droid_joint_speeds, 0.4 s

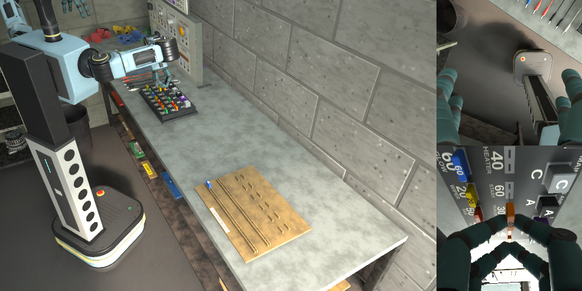R joints 97 36 -108 97 91 -102 90, 443 -228 965, -19 -42 -89, 87 -49 5, 1, tips 19 -7 130, 19 10 131, -19 5 130, -19 -4 130. L joints 154 53 -122 98 -52 107 -50, 402 272 1261, 0 0 -100, 0 -100 0, 112, tips 19 66 131, 19 -66 131, -19 -66 131, -19 66 131. Torso joints 730. Base. Camera -776 -1250 1828, 68 39 -63, 50 -86 1

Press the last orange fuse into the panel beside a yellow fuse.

[-0.07, -0.21, 0.02, -0.24, 0.00, 0.02, -0.02, 1.00, 0.000, 0.000, 0.000, 0.000, 0.000, 0.000, 0.000, 0.000, 0.000, 0.000, 0.000, 0.000, 0.00, 0.00, 0.00, 0.00, 0.00, 0.00, 0.00, 0.00, 0.000, 0.000, 0.000, 0.000, 0.000, 0.000, 0.000, 0.000, 0.000, 0.000, 0.000, 0.000, 0.000, 0.000, 0.000, 0.000]
